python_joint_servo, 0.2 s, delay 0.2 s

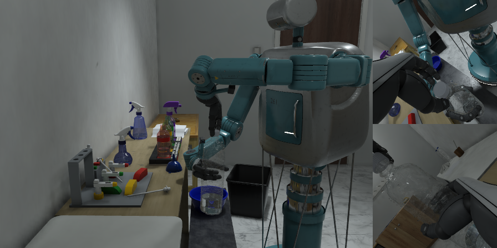R joints 31 5 -33 64 116 -53 -11, 468 82 846, -43 90 6, 90 43 -1, 39, tips 14 16 123, 20 75 125, 3 66 128. L joints 101 23 -91 76 127 -83 -79, 476 58 981, 1 1 -100, 65 76 1, 43, tips 15 -17 124, 24 -76 126, 6 -76 125. Torso joints 268. Base. Camera 1001 952 1225, -42 -88 -21, -90 43 -2
right.servo_j([0.541, 0.089, -0.568, 1.114, 2.031, -0.923, -0.199])
right.gripper.move(0.039)
right.move_thumb(0.014, 0.016, 0.123)
right.move_index(0.020, 0.075, 0.125)
right.move_middle(0.003, 0.066, 0.128)
left.servo_j([1.765, 0.399, -1.586, 1.334, 2.221, -1.447, -1.382])
left.gripper.move(0.043)
left.move_thumb(0.015, -0.017, 0.124)
left.move_index(0.024, -0.076, 0.126)
left.move_middle(0.006, -0.076, 0.125)
torso.move(0.268)
base.move(0.000, 0.000, 0.000)

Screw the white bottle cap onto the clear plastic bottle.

right.servo_j([0.387, 0.108, -0.563, 1.327, 1.997, -0.638, -0.189])
right.gripper.move(0.024)
right.move_thumb(0.015, 0.040, 0.119)
right.move_index(0.020, 0.066, 0.124)
right.move_middle(0.005, 0.048, 0.122)
left.servo_j([1.919, 0.646, -1.785, 1.790, 1.947, -0.837, -0.418])
left.gripper.move(0.044)
left.move_thumb(0.015, -0.018, 0.124)
torso.move(0.269)
